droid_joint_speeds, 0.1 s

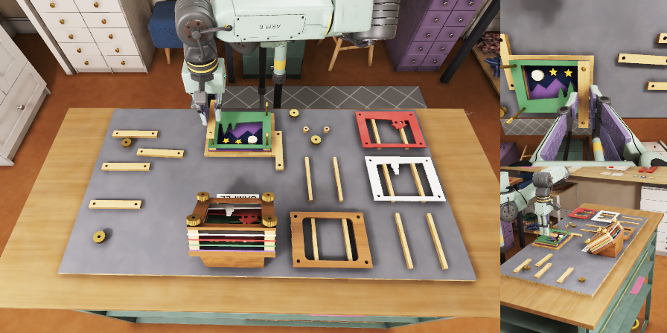R joints -44 113 62 130 55 95 -80, 489 -155 956, 0 -1 -100, -23 -97 1, 17. Torso joints 578. Base. Camera 997 -160 1508, -52 10 -85, 22 98 -2

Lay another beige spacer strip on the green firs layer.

[0.00, -0.01, 0.04, 0.03, 0.03, -0.03, -0.01, 0.90, 0.000, 0.000, 0.000, 0.00]
